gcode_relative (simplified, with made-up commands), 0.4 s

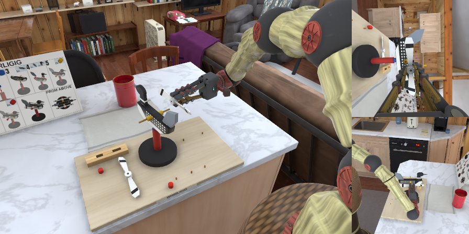R 643 -74 217, -6 100 0, -1 0 100, 21. Base. Camera 31 328 692, 67 -43 -60, -55 -84 -2

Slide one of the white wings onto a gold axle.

G91 G1 X-3.2 Y5.1 Z-7.7 A0.3 B0.4 C0.5 S0.5
